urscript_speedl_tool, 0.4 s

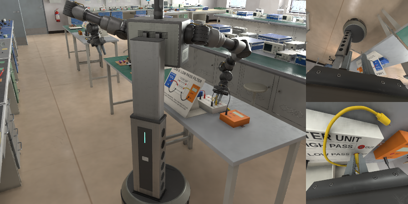R 468 773 1681, -38 75 -53, 81 0 -59, 12. L -395 466 1931, 35 90 -28, 64 -1 77, 30. Base. Camera 838, 0 42 91, 100 1 0

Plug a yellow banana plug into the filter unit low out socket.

speedl(in_tool([0.000, 0.000, -0.004, 0.01, -0.01, 0.00]), a=5) # right
rq_move(193) # right
speedl(in_tool([0.000, 0.000, 0.000, 0.00, 0.00, 0.00]), a=5) # left
rq_move(186) # left
set_base([0.000, 0.000, 0.000])
